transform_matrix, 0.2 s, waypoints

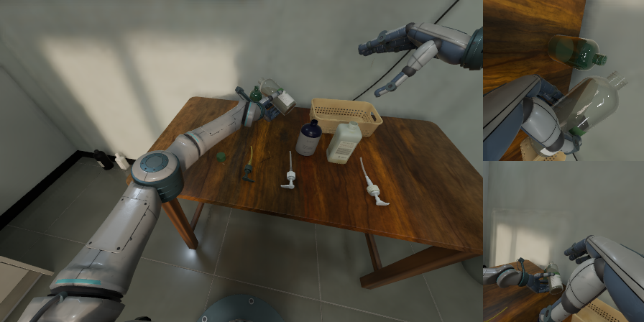R 569 -251 337, 24 63 -74, 85 23 47, 93, tips 15 -10 122, 21 103 119, 4 105 123, -13 105 119, -28 102 98. L 832 -89 115, 64 -73 23, -45 -11 88, 64, tips 14 -8 123, 21 -86 123, 3 -87 124, -13 -87 120, -28 -84 106. Camera 130 5 493, 68 5 -73, 7 -100 0
right matrix: -0.466 0.852 0.238 0.569 0.743 0.231 0.628 -0.251 0.480 0.470 -0.741 0.337; gripper: 0.093; thumb: 0.015 -0.010 0.122; index: 0.021 0.103 0.119; middle: 0.004 0.105 0.123; ring: -0.013 0.105 0.119; little: -0.028 0.102 0.098
left matrix: 0.622 -0.453 0.639 0.832 0.671 -0.114 -0.733 -0.089 0.404 0.884 0.233 0.115; gripper: 0.064; thumb: 0.014 -0.008 0.123; index: 0.021 -0.086 0.123; middle: 0.003 -0.087 0.124; ring: -0.013 -0.087 0.120; little: -0.028 -0.084 0.106

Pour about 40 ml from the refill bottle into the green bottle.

right matrix: -0.466 0.852 0.239 0.568 0.743 0.231 0.628 -0.251 0.480 0.470 -0.741 0.338
left matrix: 0.621 -0.453 0.639 0.831 0.674 -0.106 -0.731 -0.089 0.399 0.885 0.240 0.117; gripper: 0.049; thumb: 0.017 -0.026 0.122; index: 0.021 -0.079 0.124; middle: 0.004 -0.076 0.123; ring: -0.013 -0.086 0.120
